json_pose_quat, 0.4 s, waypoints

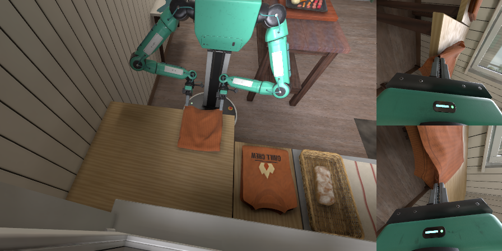R 351 -173 825, 89 2 -46, 46 0 89, 3. L 347 67 822, 89 1 -46, 46 0 89, 3. Base. Camera 1129 -15 1871, -50 -10 -86, -17 98 -1
{"right": {"position": [0.351, -0.173, 0.825], "rotation": [0.363, 0.601, 0.608, 0.371], "gripper": 0.003}, "left": {"position": [0.347, 0.067, 0.822], "rotation": [0.362, 0.603, 0.607, 0.370], "gripper": 0.003}, "base": [0.000, 0.000, 0.000]}

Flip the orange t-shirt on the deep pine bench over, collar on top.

{"right": {"position": [0.339, -0.173, 0.824], "rotation": [0.367, 0.598, 0.605, 0.375], "gripper": 0.000}, "left": {"position": [0.335, 0.067, 0.822], "rotation": [0.368, 0.599, 0.604, 0.375], "gripper": 0.005}}
